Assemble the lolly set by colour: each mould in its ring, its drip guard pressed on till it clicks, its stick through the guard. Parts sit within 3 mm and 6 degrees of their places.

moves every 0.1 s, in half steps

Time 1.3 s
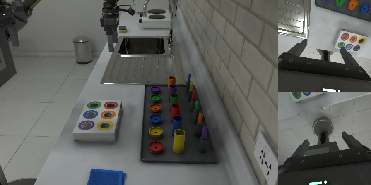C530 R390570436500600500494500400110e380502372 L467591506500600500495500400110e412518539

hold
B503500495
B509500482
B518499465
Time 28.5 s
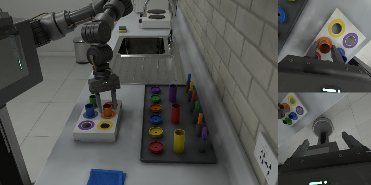C530 R400571407500600500460500408110e368502350 L464635449508598480407500463046e475548518

L502452500
L508454500500500500505
L539464500
L574474499e494490517
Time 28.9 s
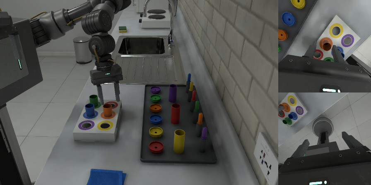C530 R399570407500600500460500408110e368502350 L469627449508598480407500463051e473542520

L606482500e499500514
L626488502e501504504
L635492502e504508491
L635494502e505508475
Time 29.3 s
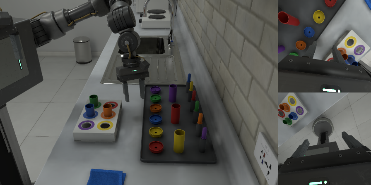C530 R400570407500600500460500408110e368502350 L494624449507598480407499463051e473543521

L635496502e506510460
L633500501
L625504500
L613508499
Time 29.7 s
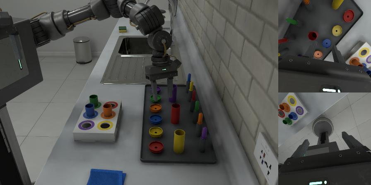C530 R400570407500600500460500408110e368502350 L520624450507598480407499463051e474546512

L586516500
L558522498
L527522498
L510516500
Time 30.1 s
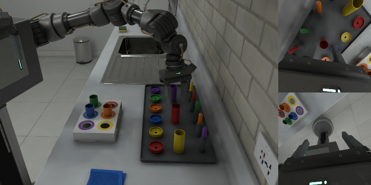C530 R400571407500600500460500408110e368502350 L530628449507598480407499463051e475551501

L500508500
hold
hold
hold
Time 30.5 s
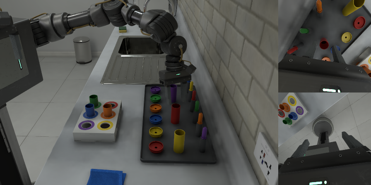C530 R400570407500600500460500408110e368502350 L530629449508598480407500463051e475552501

L500514500
L500530502
L500544502
L500544500500500500480
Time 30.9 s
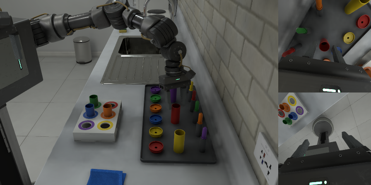C530 R400570407500600500460500408110e368502350 L530634449508598480407500463051e476555502

L500534500
L498518500
hold
L498504500
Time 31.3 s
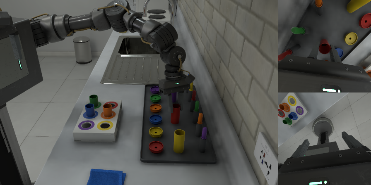C530 R400570407500600500460500408110e368502350 L530638449508598480407500463034e477558502

hold
hold
hold
hold
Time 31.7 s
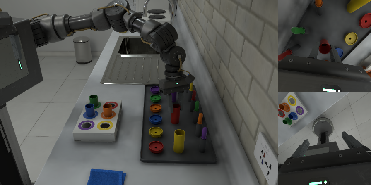C530 R400570407500600500460500408110e368502350 L530638449508598480407500463034e477558502

L498486502
L489466504
L459444512e493448545
L422436520e488436577
